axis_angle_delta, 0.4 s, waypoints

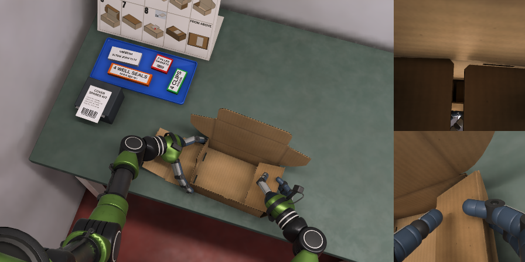R 518 -126 944, 74 26 -62, -5 -90 -43, 32, tips 0 -26 146, 12 12 140, -12 35 149. L 515 97 883, -6 -83 -55, 100 -8 1, 126, tips 0 85 138, 12 -87 139, -12 -88 138. Base. Camera 140 -10 2218, 34 11 -94, 30 -95 0

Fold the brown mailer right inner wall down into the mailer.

right position: -0.3 -0.7 0.6; rotation: -0.63 0.78 0.01 1.7; gripper: 6.4; thumb: 0.0 -0.9 0.0; index: 0.0 6.4 0.0; middle: 0.0 -1.2 -0.4
left position: 0.1 -0.3 -0.2; rotation: 0.18 0.37 -0.91 0.3; thumb: 0.0 -0.7 0.4; index: 0.0 0.1 0.0; middle: 0.0 0.7 0.3
base: 0.0 0.0 0.0
